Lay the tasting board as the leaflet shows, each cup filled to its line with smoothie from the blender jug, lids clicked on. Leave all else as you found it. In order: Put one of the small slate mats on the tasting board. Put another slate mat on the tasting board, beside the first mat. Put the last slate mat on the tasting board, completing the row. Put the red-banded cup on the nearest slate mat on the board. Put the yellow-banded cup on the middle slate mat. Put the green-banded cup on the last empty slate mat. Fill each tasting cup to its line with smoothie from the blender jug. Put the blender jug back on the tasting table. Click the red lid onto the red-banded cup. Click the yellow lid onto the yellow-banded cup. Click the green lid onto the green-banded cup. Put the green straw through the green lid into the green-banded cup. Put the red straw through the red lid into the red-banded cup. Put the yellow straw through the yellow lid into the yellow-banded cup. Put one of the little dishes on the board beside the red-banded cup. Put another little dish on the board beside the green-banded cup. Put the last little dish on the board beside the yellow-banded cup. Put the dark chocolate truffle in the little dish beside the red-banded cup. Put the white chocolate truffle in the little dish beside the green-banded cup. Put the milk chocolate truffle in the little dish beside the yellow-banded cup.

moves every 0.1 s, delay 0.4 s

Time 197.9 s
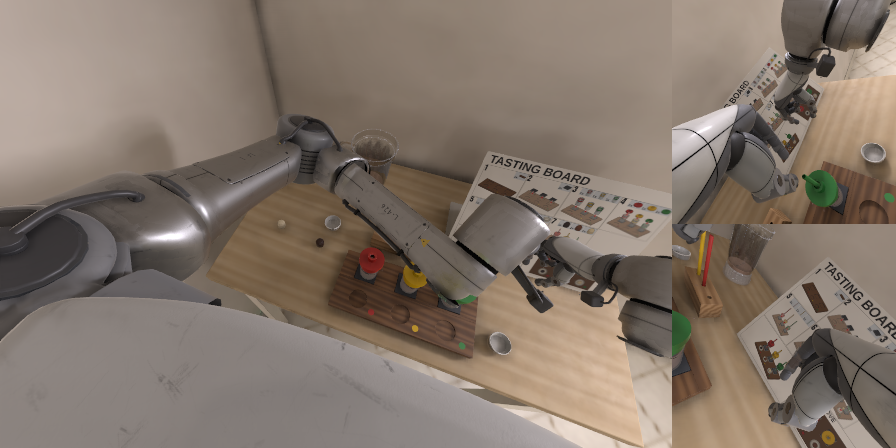C558 R618647310500600500483500599021t514525634i517576636m507547580r489543571e656553216 L577619301500600499414500449012t515469634i517429635m507453579r489456571e485583343 E521558

B500473500
B500464500
L504500497501500501500 B500461500
B500467500
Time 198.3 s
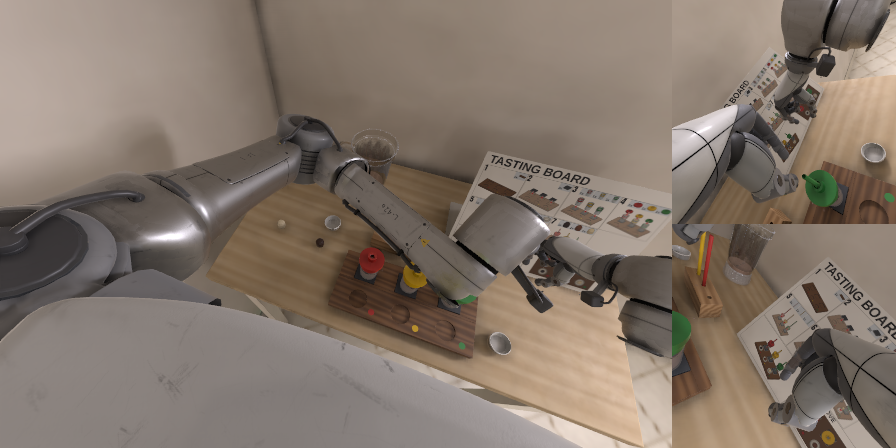C558 R619646310500600500483500599021t514525634i517576636m507547580r489543571e656553216 L577619301500600499414500449012t515469634i517429635m507453579r489456571e486583342 E521558

B500480500
L492498502
hold
hold
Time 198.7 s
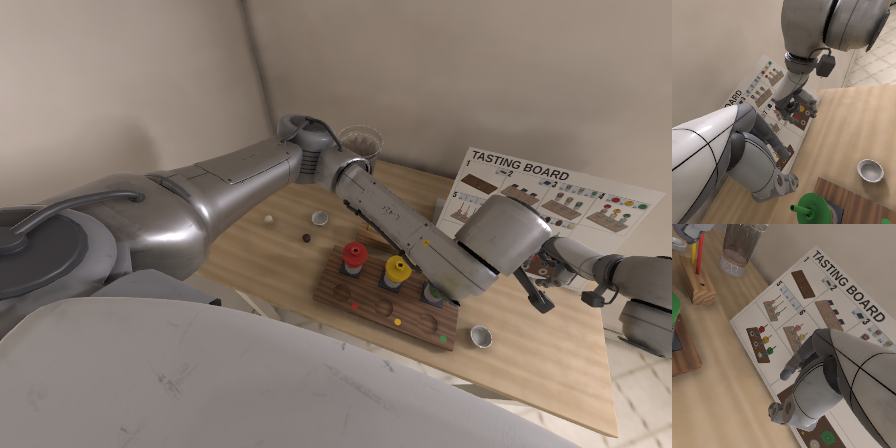C558 R619647310500600500483500599021t514525634i517576636m507547580r489543571e656553216 L577619301500600500414500449012t515469634i517429635m507453579r489456571e485583342 E521558

hold
hold
hold
hold
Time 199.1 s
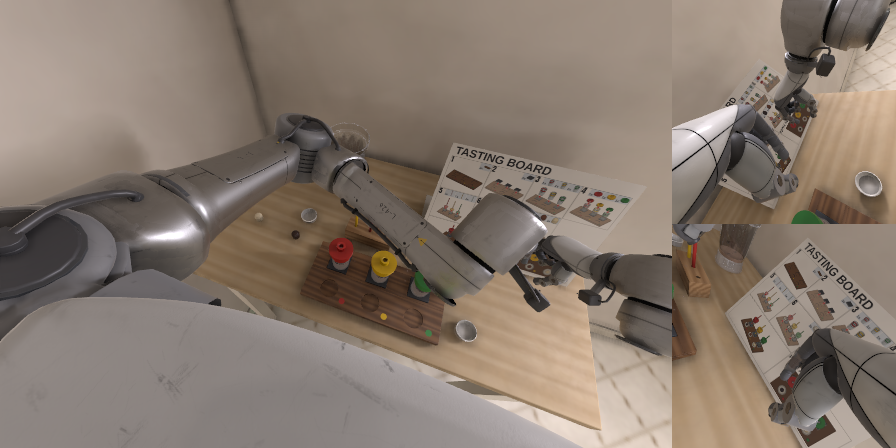C558 R617646311500600500483500599021t514525634i517576636m507547580r489543571e655554217 L576619302500600500414500449012t515469634i517429635m507453580r489456571e483583343 E521558

hold
hold
hold
Rt500501500i499498500 L496494508
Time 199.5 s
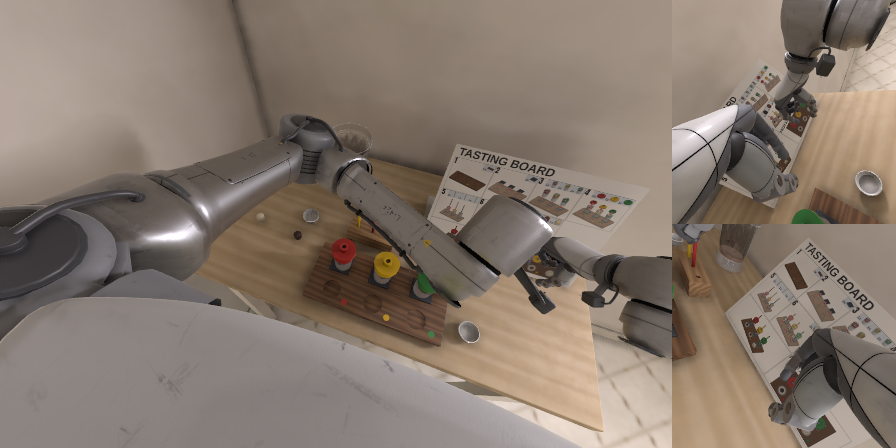C558 R619647310500600500483500599021t514525634i517576636m507547580r489543571e655553216 L577619301500600500414500449012t515469634i517429635m507453580r489456571e485583343 E521558

Rt501505500i500495500 L493488518500499500500
Ri500494500 L488482530
Rt501504500 L484478537500498500500
Ri500496499 L481475542500498500500
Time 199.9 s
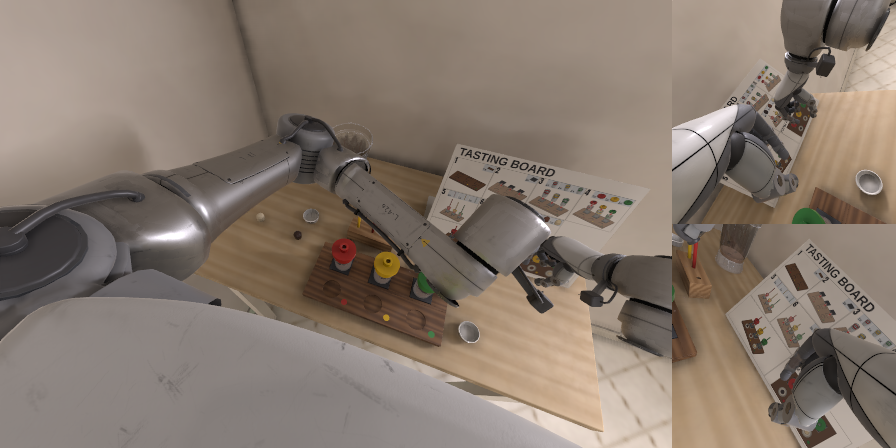C558 R618646310500600500483500599021t514525634i517576636m507547580r489543571e656553216 L577619301500600500414500449012t515469634i517429635m507453580r489456571e486583342 E521558

Rt501509498i501490497m500500498r500500498 L481474543500498500500
Rt500501500i499500500m500499500r500500501 L481474542500498500500e472477514
Rt500502500i500498500r500500501 L481474540500498500500e470477513
Rt499497501i499505501m500500501 L478474539501497500500e469478511
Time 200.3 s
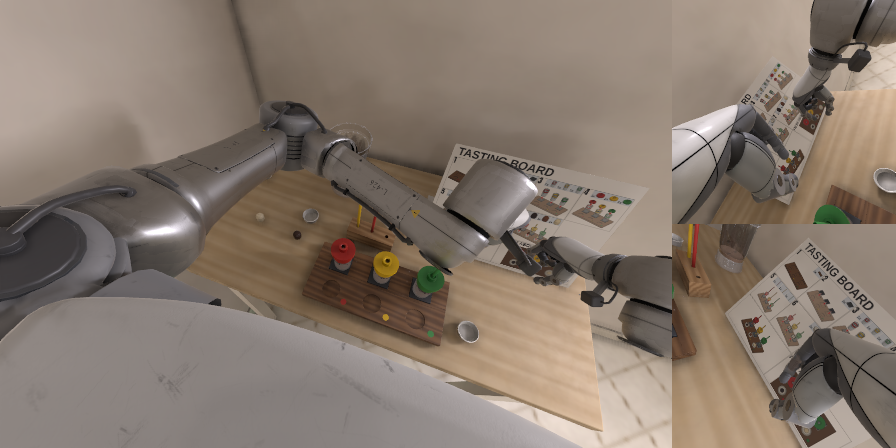C558 R618647311500600500483500599013t515529634i517571636m507547580r489543571e655553216 L572612313500600500415500447012t515469634i517429635m507453580r489456571e477578348 E521558

L475473538501497500500
L471473537500498500500
L468473535500498500500
L465473531500497500500
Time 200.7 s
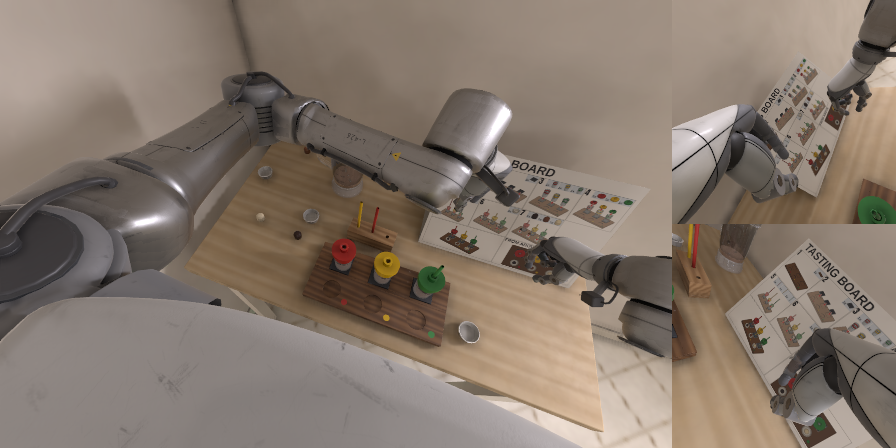C558 R619646310500600500483500599007t516533634i517567635m507547580r489543571e656553216 L565602331500600500416500445012t515469634i517429635m507453580r489456571e464569354 E521558

L463473529500497500500
L461474526500497500500
L459474524
L458474522500498501500
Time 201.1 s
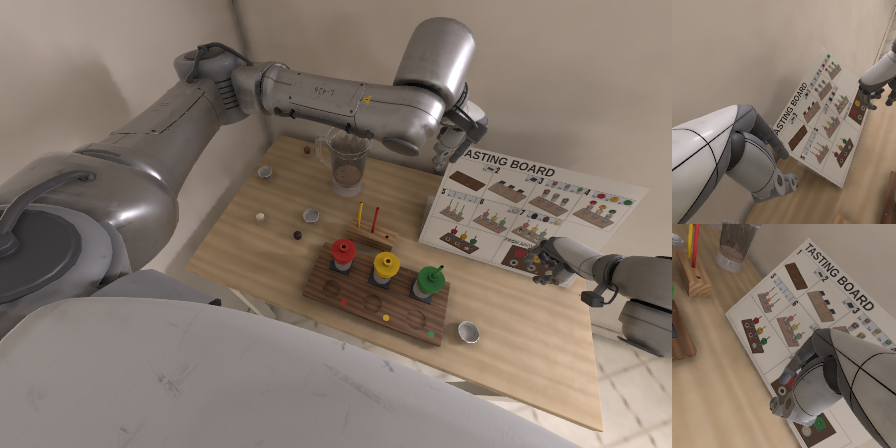C558 R619647310500600500483500599010t515532634i516570635m507547580r489543571e656553215 L554591347500600500418500442012t515469634i517429635m507453580r489456571e449561357 E521558

L458474521500498501500
L460476519500498500500e465478491
L464478518500498500500
L471482515
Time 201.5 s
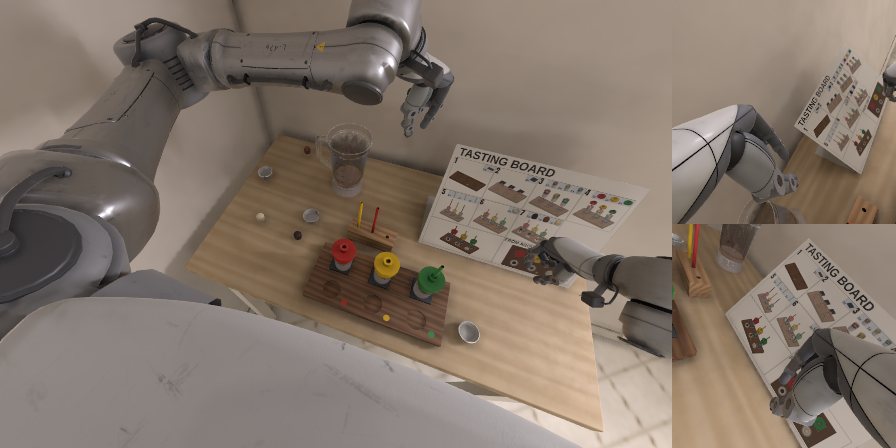C558 R619647310500600500483500599010t515532634i516570635m507547580r489543571e656553215 L538580358501600500421501439012t515469634i517429635m507453580r489456571e432554356 E521558

R498499501 L478487511500499501500
R490497508 L488493505
R481494516 L495497501
R472491525
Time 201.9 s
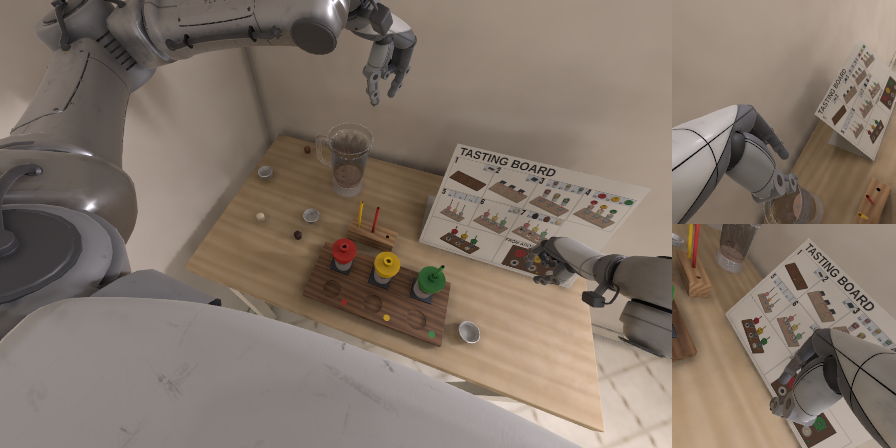C558 R619646310500600500483500599010t515532634i516570635m507547580r489543571e656553215 L522569367501600500422501437012t515469634i517429635m507453580r489456571e416545352 E521558

R465489532500499500500
R460488536
R458487536500499499500e492515548
R457487534500499499500e490512549
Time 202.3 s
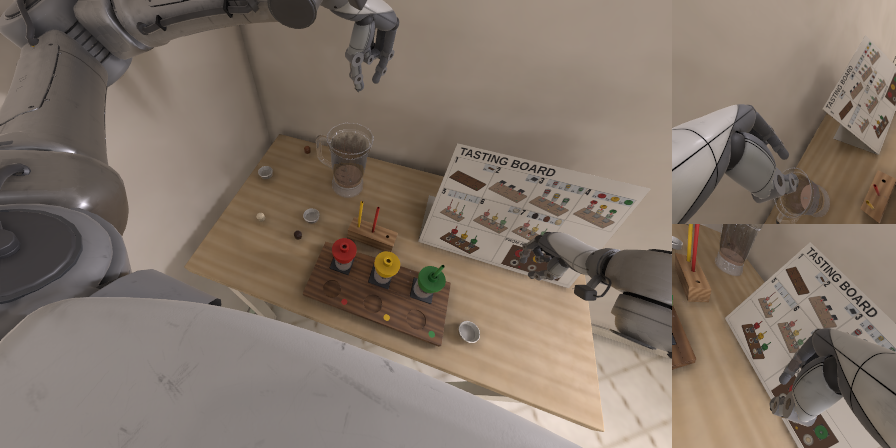C558 R615645314500600500483500599011t515532634i516570635m507547580r489543571e656555219 L516566370500600500423500436012t515469634i517429635m507453580r489456571e411542350 E521558

R456486532501499500500e487512548
R453486529501499500500
R452486525
R450487521500498500500
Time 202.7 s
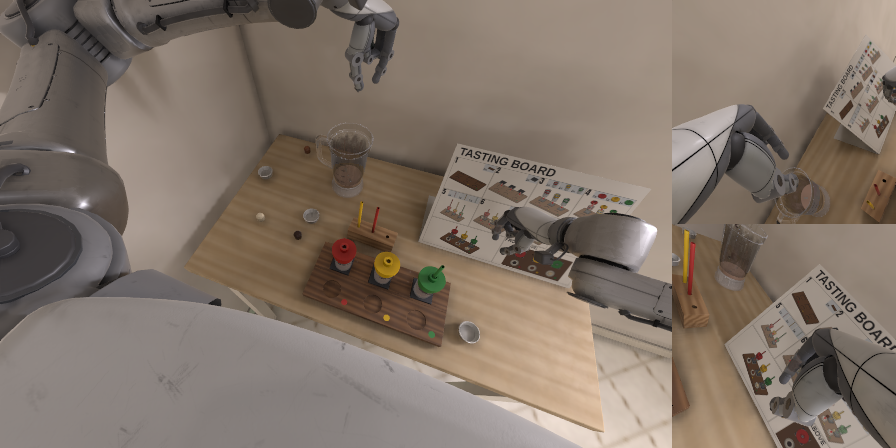C558 R599641328500600499482501598011t515532634i516570635m507547580r489543571e654561236 L516566370500600500423500436012t515469634i517429635m507453580r489456571e411542350 E521558

R448487517e477509544
R446487513e475508543
R446487509501499500500e473508541
R445487506e471507540
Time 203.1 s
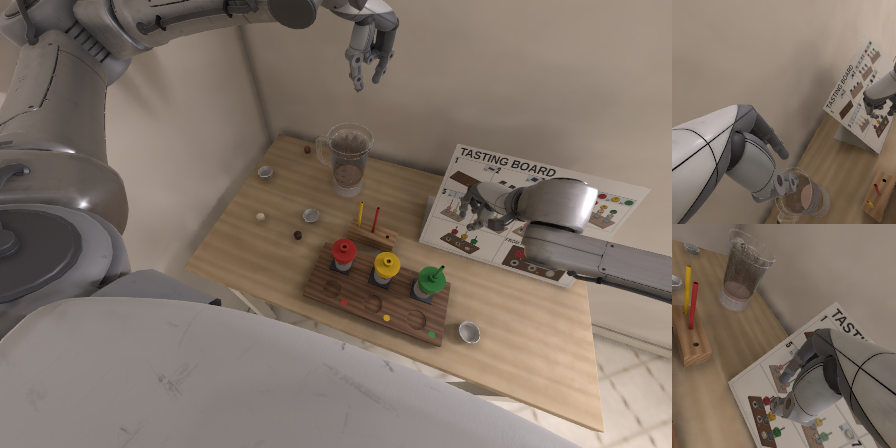C558 R580636341500600500481500598011t515532634i516570635m507547580r489543571e648567255 L516566370500600500423500436012t515469634i517429635m507453580r489456571e411542349 E521558

R446487504500499500500e468507539
R448488503500499500500e467506536
R452489503
R461491501501499500500
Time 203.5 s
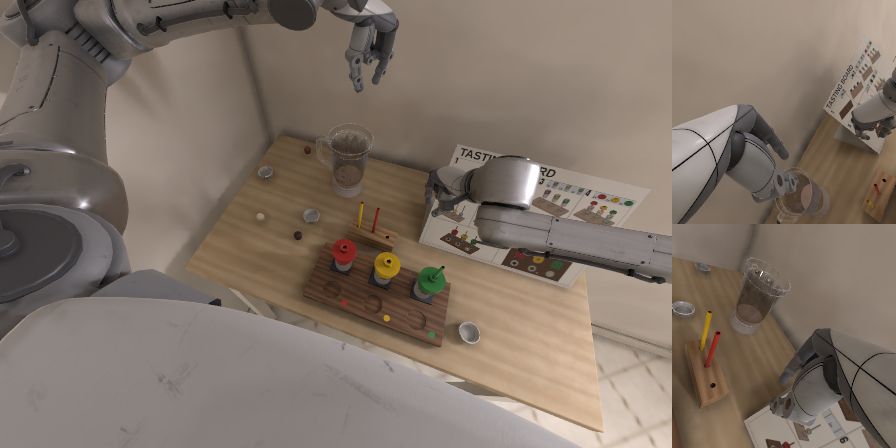C558 R558631347500600500479500598011t515532634i516570635m507547580r489543571e637571272 L516567369500600500423500436012t515469634i517429635m507453580r489456571e411542349 E521558

R472493500
R486496499
R496498499
R501499499500500500500
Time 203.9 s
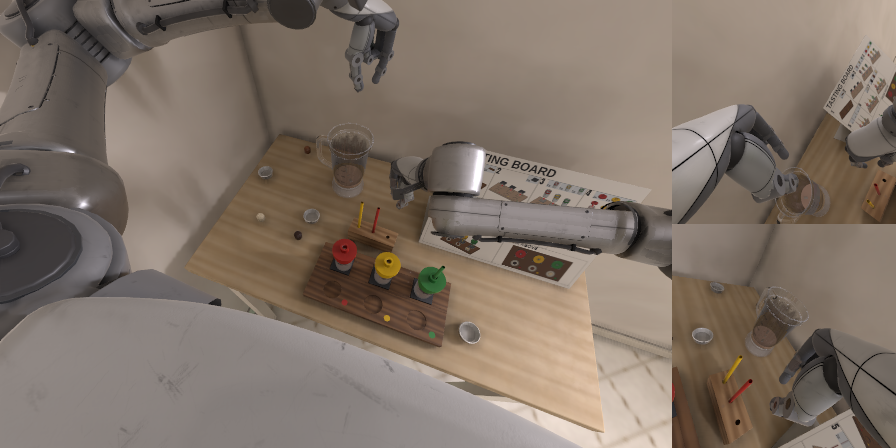C558 R536626349500600500478500597011t515532634i516570635m507547580r489543571e624573288 L516566369500600500423500436012t515469634i517429635m507453580r489456571e411542349 E521558

hold
hold
hold
hold
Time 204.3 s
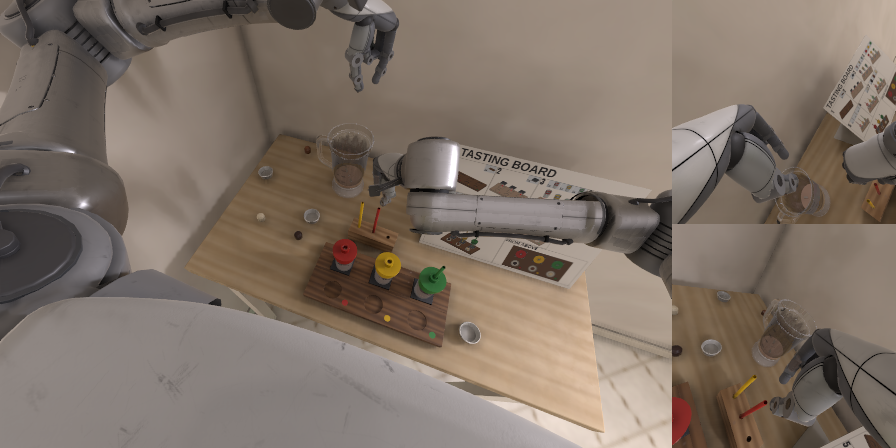C558 R528624349500600500477500597011t515532634i516570635m507547580r489543571e618574292 L516566369500600500423500436012t515469634i517429635m507453580r489456571e411542349 E521558

R502499498 L501499498
R502499497 L502499497
hold
hold
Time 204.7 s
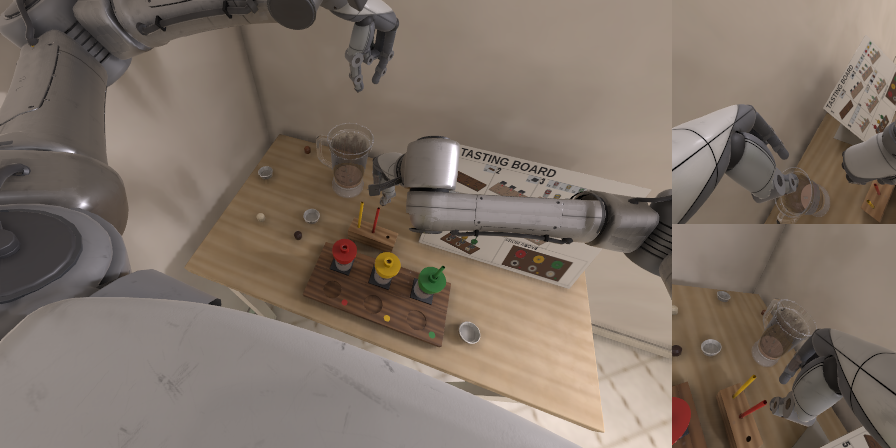C558 R528624349500600500477500597011t515532634i516570635m507547580r489543571e618574292 L516566369500600500423500436012t515469634i517429635m507453580r489456571e411542349 E521558

L501499498
hold
R501504498
R502515498
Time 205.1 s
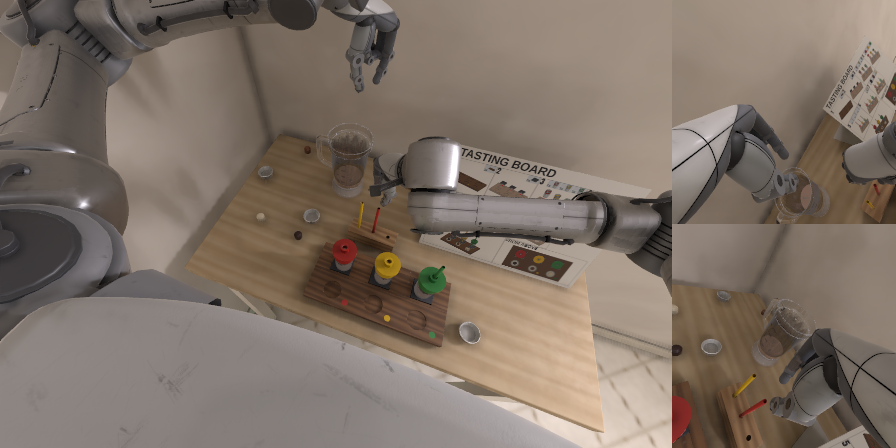C558 R529624349500600500477500597011t515532634i516570635m507547580r489543571e618574292 L516566369500600500423500436012t515469634i517429635m507453580r489456571e411542349 E521558

R502524497
R502528497e499515494
R501527497
R500524498
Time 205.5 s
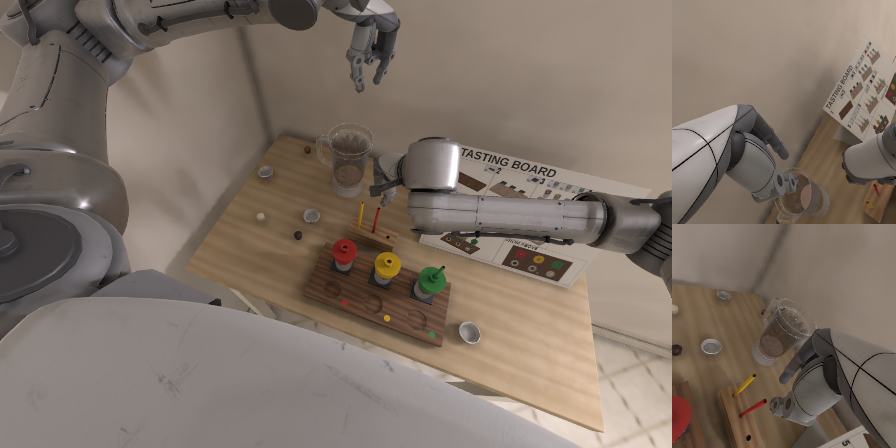C558 R529625349500600500477500597011t515532634i516570635m507547580r489543571e618574292 L516566369500600500423500436012t515469634i517429635m507453580r489456571e412542349 E521558

R500517499
R500508498
hold
hold
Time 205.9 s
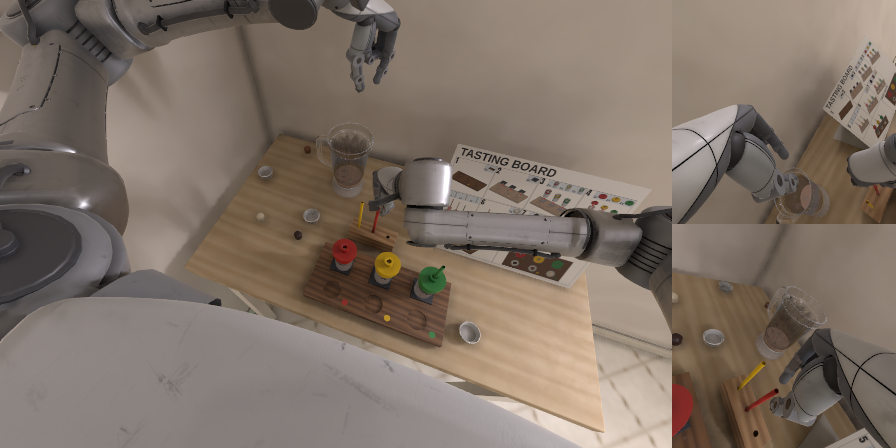C558 R529636348500600500477500597011t515532634i516570635m507547580r489543571e618580289 L516566369500600500423500436012t515469634i517429635m507453580r489456571e411542349 E521558

R501499499
Rt500503500i500498500
Rt501505500i500496500
hold
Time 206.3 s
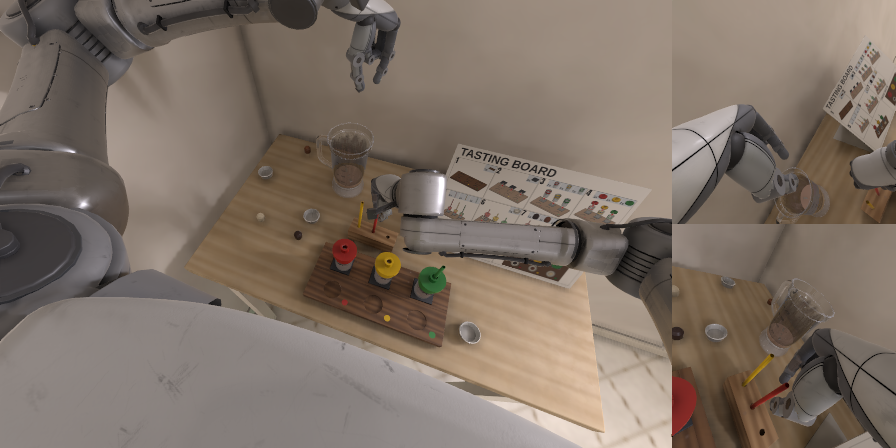C558 R529641348500600500477500597011t515532634i516570635m507547580r489543571e617584288 L516566369500600500423500436012t515469634i517429635m507453580r489456571e411542349 E521558

Rt501504500i501496500
Rt501504500i501496500
Ri500496500
Rt501503500i500496500
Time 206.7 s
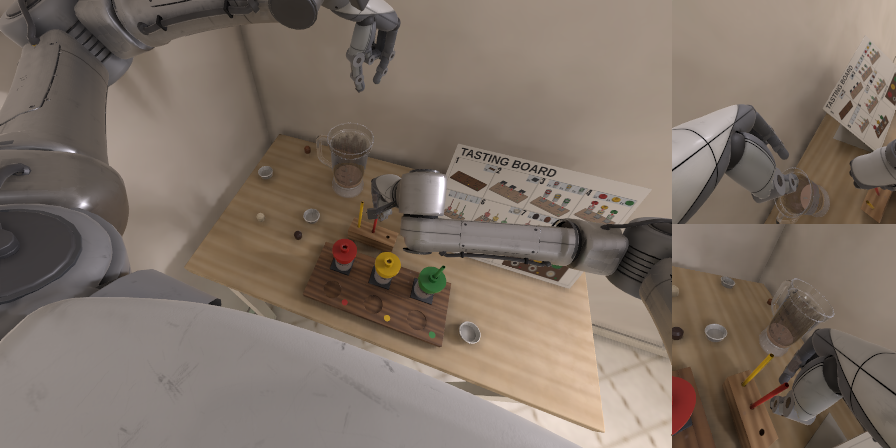C558 R529641348500600500477500597007t516534634i517568635m507547580r489543571e617584288 L516566369500600500423500436012t515469634i517429635m507453580r489456571e411542349 E521558

Rt500503500i500496500
Rt500500501i500498500
Rt500504499i501496499m500500499r500500499
Rt500507497i501494497m500500496r500500497
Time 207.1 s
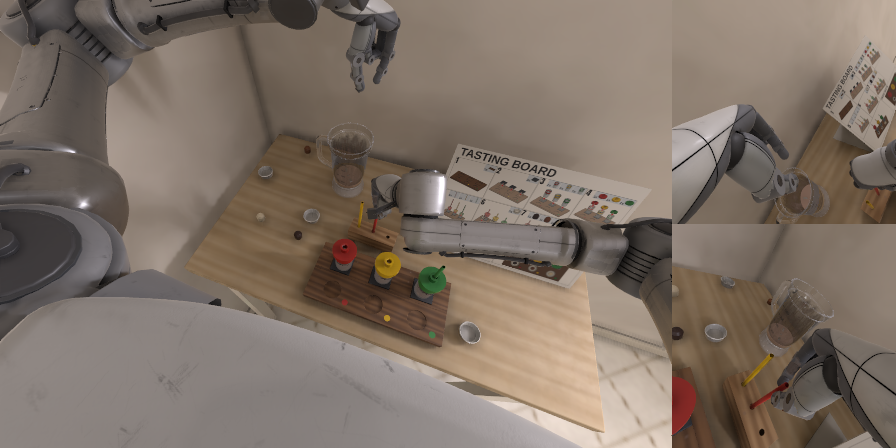C558 R529641348500600500477500597000t517539634i517563635m507547580r489543571e617584288 L516566369500600500423500436012t515469634i517429635m507453580r489456571e411542349 E521558

Rt501507497
Rt501508498i501493498m500500497r500500497
Rt501508498m500500497r500500497
R500494499t500508498m500500497r500500497
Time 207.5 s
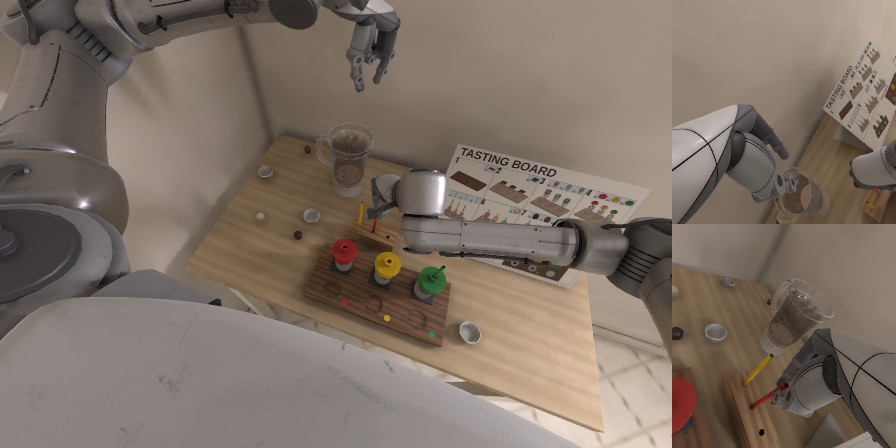C558 R529641348500600500477500597000t517539635i517561636m507547580r489543571e617584288 L516566369500600500423500436012t515469634i517429635m507453580r489456571e411542350 E521558

R500482499t500507498i501492498m500500497r500500497
R500468498m500500497r500501497
R498457496e503472511
R491453492500501500500t501508498m500501497r500501498e498470515
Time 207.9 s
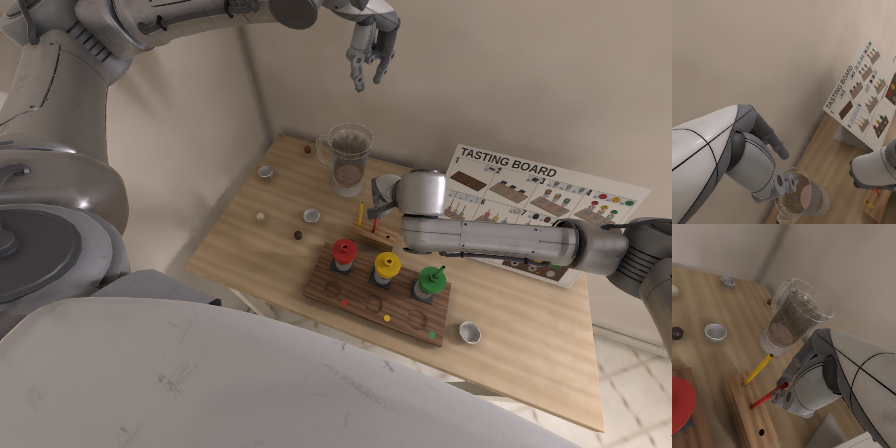C558 R529641348500600500477500597000t517541634i517561635m507547575r489543567e617584288 L516566369500600500423500436012t515469634i517429635m507453580r489456571e411542349 E521558

R480454485500502500500
R471459478499502500500t501508498r500501499
R467465475499503500500
R470472476
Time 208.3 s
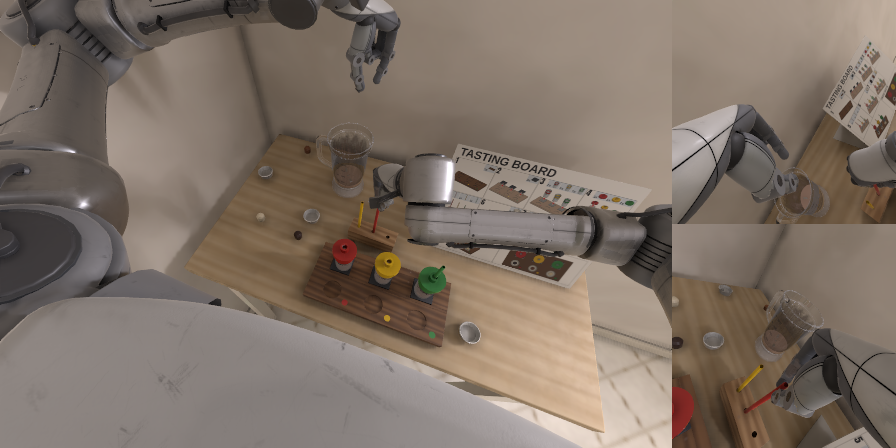C558 R529629348500600500477500597000t517540634i517560636m507547572r489544563e618577291 L516566369500600500423500436012t515469634i517429635m507453580r489456571e411542349 E521558

R476478480500502499500
R485486486
R493493493
hold
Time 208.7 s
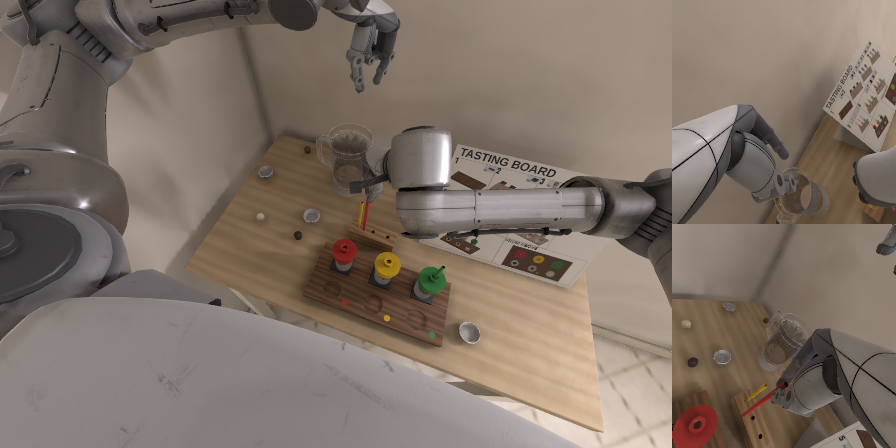C558 R519612340499600500480500598000t517541635i517560636m507548570r489545562e612570299 L516566369500600500423500436012t515469634i517429635m507453580r489456571e411542349 E521558

hold
hold
R496502490e498500501
R492504482
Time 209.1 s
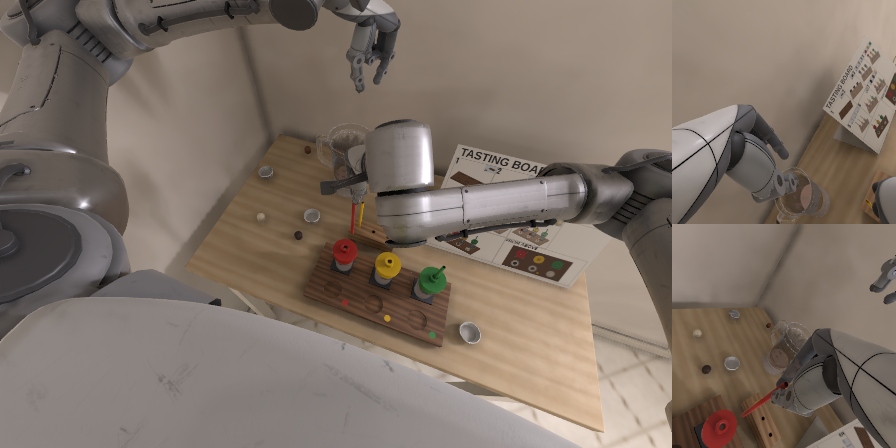C558 R512606335500600500482500598000t517541635i517560636m507548570r489545562e605568304 L517566369500600500423500436012t515469634i517429635m507453580r489456571e412542350 E521558

R491505479
R492505481
R496503488
hold
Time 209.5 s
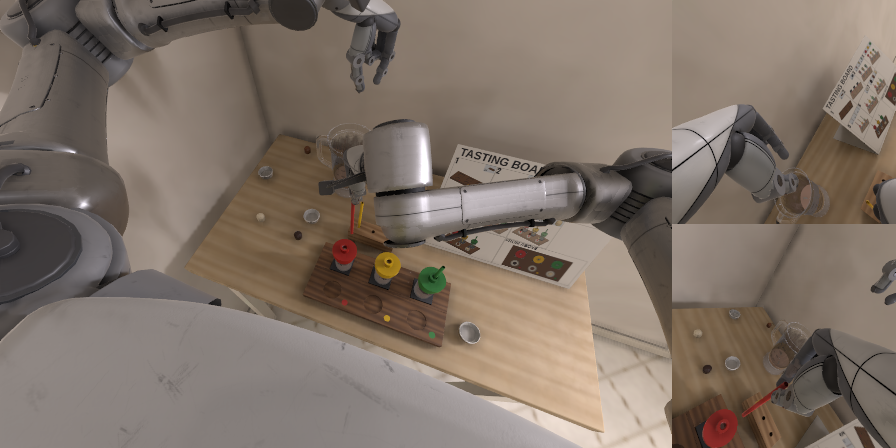C558 R511606334500600500482500598000t517541635i517560636m507548570r489545562e604567304 L516567369500600500423500436012t515469634i517429635m507453580r489456571e411542349 E521558

R501500498
hold
R500499498
R499499498
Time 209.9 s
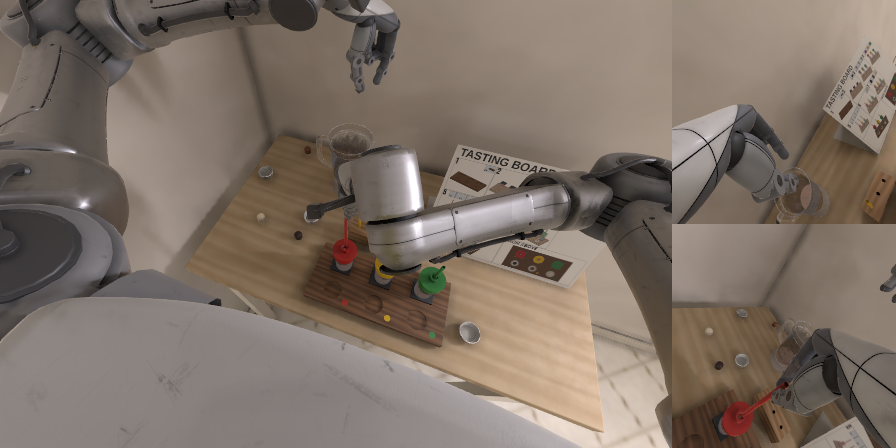C558 R508609327500600500482500598000t517541635i517560636m507548570r489545562e601570305 L516567369500600500423500436012t515469634i517429635m507453580r489456571e412542350 E521558

R499500498
R500502498
R500504498
R501504499
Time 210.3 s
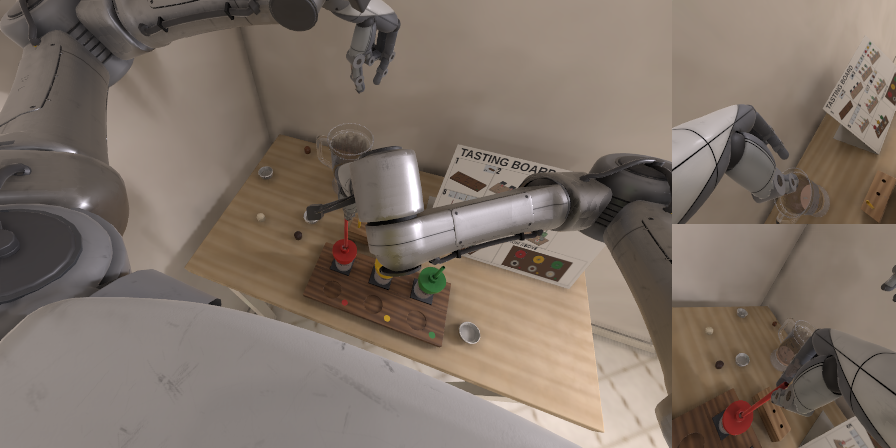C558 R508609327500600500482500598000t517541635i517560636m507548570r489545562e600570305 L516567369500600500423500436012t515469634i517429635m507453580r489456571e412542349 E521558

R501504499
R501505499
R500507498
R500513498
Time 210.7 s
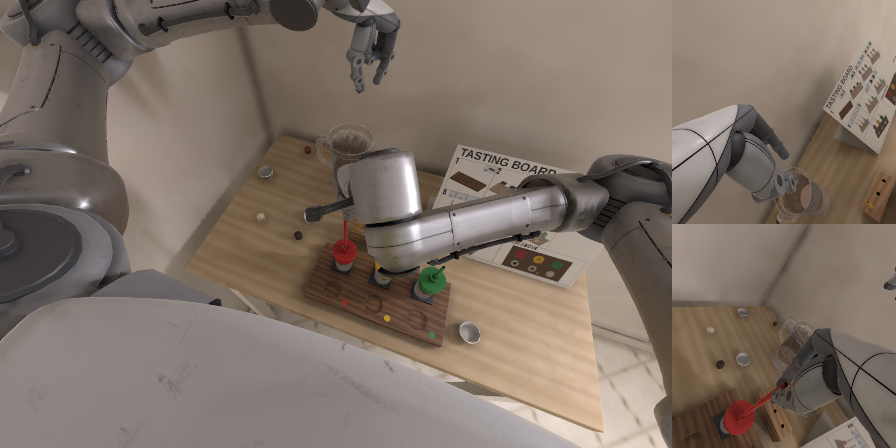C558 R507610327500600500482500598000t517541635i517560636m507548570r489545562e600571305 L516567369500600500423500436012t515469634i517429635m507453580r489456571e412542350 E521558

R501519497
R502526497e504514493
R501531497e504515492
R501533497
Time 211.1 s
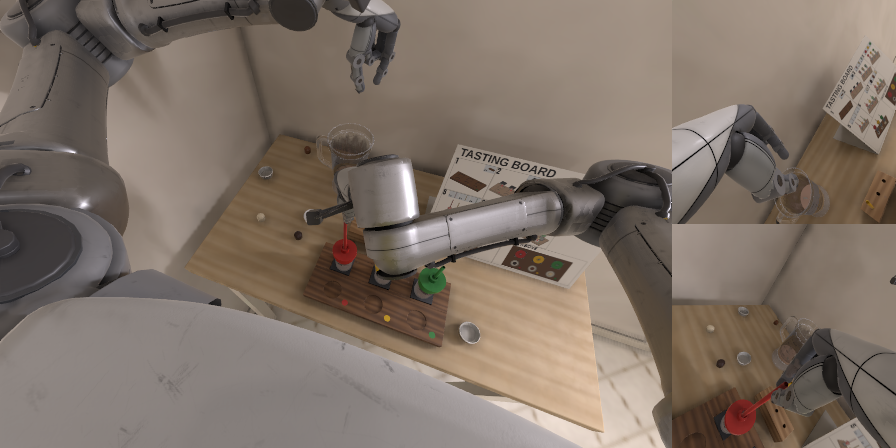C558 R507612327500600500482500598000t517541635i517560636m507548570r489545562e600573304 L516567369500600500423500436012t515469634i517429635m507453580r489456571e412542350 E521558

R501531497
R501526497
R501520497
R501511498
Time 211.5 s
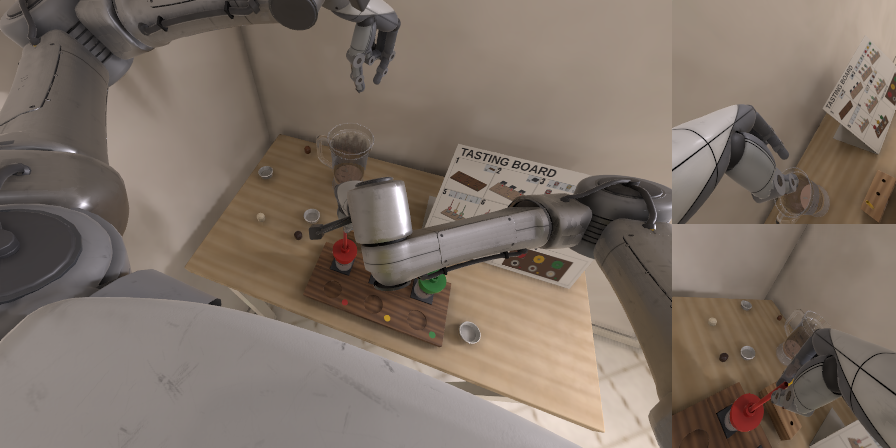C558 R507623327500600500482500598000t517541635i517560636m507548570r489545562e601579301 L516566369500600500423500436012t515469634i517429635m507453580r489456571e412542350 E521558

hold
hold
hold
Rt501504499i501496499
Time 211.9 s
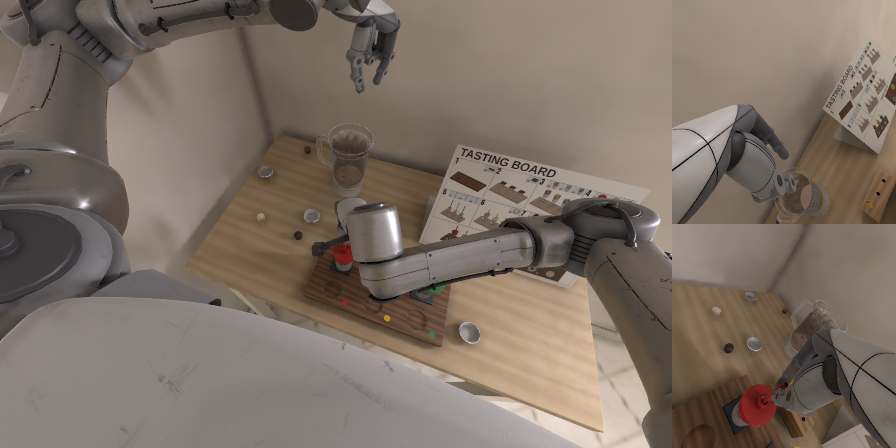C558 R507635326500600500482500598000t517541635i517560636m507548570r489545562e601586298 L516567369500600500423500436012t515469634i517429635m507453580r489456571e412542350 E521558

Rt500501500i500499500
Rt500499500i500501500
hold
Rt500499500i500501500
